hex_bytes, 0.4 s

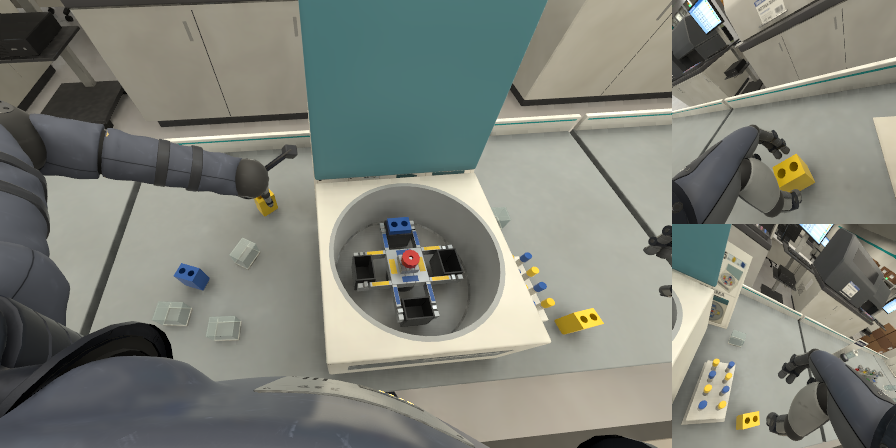R 481 389 164, 0 100 -1, 36 1 93, 50, tips 15 14 124, 24 79 125, 6 79 125, -10 40 66, -21 39 60. L -192 595 458, 13 99 10, 64 0 -77, 52, tips 15 -13 124, 24 -80 126, 6 -81 125, -10 -40 66, -21 -39 60. Base. Camera 665, 0 85 53, 100 0 0

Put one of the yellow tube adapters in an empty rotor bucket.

8008008008008008007988008008008008008008008008008008008008008008007F87FA81C8078277E4D847FF7388018018F48028018ED802800800800800800800800800800
